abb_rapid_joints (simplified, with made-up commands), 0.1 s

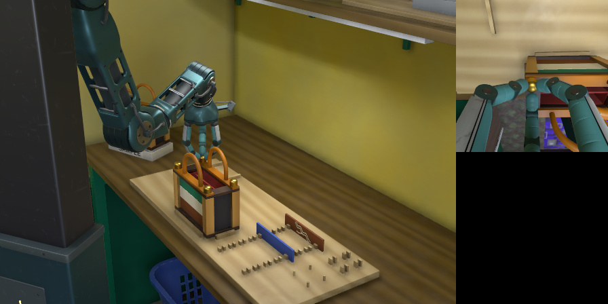R joints 11 13 96 21 -75 148, 507 -42 173, -1 0 -100, -93 -38 1, 14, tips 0 -15 153, 13 8 152, -13 7 153. Torso joints 823. Base. Camera -844 -684 813, 85 36 -39, 38 -92 -1
MoveAbsJ [10.8,13.1,95.9,21.3,-75.4,147.9], v10, fine, tool0;
g_MoveTo 13.7;
Set_thumb [0.0,-15.2,152.5];
Set_index [13.4,7.7,152.4];
Set_middle [-12.8,7.4,152.7];
Set_torso [823.3];
Set_base [0.0,0.0,0.0];

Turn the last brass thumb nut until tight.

MoveAbsJ [13.4,15.8,92.7,31.9,-84.2,128.8], v500, fine, tool0;
g_MoveTo 12.9;
Set_thumb [0.0,-14.5,152.4];
Set_index [12.9,7.9,152.3];
Set_middle [-13.4,7.8,152.5];
